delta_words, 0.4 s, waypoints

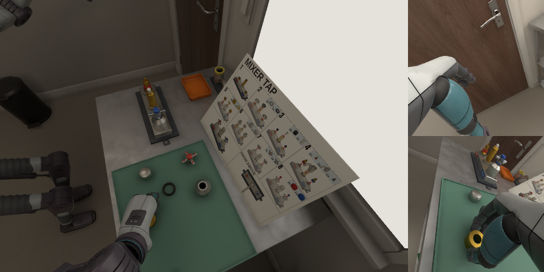R -145 586 77, 1 100 0, 9 0 100, 34, tips 21 30 153, 34 85 154, 9 85 154. L -435 413 996, 0 100 0, -91 0 -41, 119, tips 22 14 152, 30 -130 154, 6 -130 154. Base. Camera 618, 2 85 52, 100 -2 0

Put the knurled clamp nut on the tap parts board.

R left 2 up 50 away 12 tipaway 0 open 8t500495500i500505500m500505500 L right 0 B500500500
